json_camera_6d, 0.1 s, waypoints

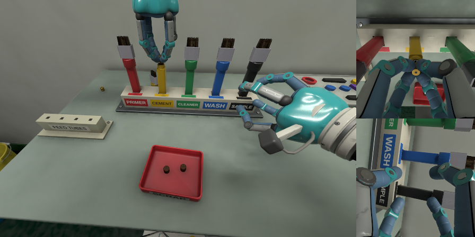R 152 -46 268, -38 -45 81, 56 -81 -19, 49, tips 0 -31 123, 31 0 123, 0 31 123, -31 0 123. L -41 -145 300, -1 69 72, 75 -47 47, 6, tips 0 10 123, 10 0 122, 0 -9 123, -10 0 123. Base. Head 12 46. Camera 268, 0 -69 -72
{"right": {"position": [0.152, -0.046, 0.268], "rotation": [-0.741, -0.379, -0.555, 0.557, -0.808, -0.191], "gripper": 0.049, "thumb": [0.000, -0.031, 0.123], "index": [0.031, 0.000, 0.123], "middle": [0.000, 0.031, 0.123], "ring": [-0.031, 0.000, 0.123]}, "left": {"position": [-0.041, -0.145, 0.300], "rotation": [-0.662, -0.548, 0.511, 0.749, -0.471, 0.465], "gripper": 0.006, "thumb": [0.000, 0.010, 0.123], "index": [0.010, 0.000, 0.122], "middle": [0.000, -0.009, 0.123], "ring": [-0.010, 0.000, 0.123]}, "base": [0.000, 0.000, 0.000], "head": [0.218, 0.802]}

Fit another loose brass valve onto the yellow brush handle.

{"right": {"position": [0.152, -0.046, 0.268], "rotation": [-0.741, -0.379, -0.555, 0.557, -0.808, -0.192], "gripper": 0.049, "thumb": [0.000, -0.031, 0.123], "index": [0.032, 0.000, 0.123], "middle": [0.000, 0.031, 0.123], "ring": [-0.031, 0.000, 0.123]}, "left": {"position": [-0.041, -0.136, 0.308], "rotation": [-0.651, -0.553, 0.520, 0.759, -0.469, 0.452], "gripper": 0.000, "thumb": [0.000, 0.001, 0.117], "index": [-0.005, 0.000, 0.113], "middle": [0.000, 0.008, 0.114], "ring": [0.006, 0.000, 0.114]}, "base": [0.000, 0.000, -0.001], "head": [0.209, 0.796]}
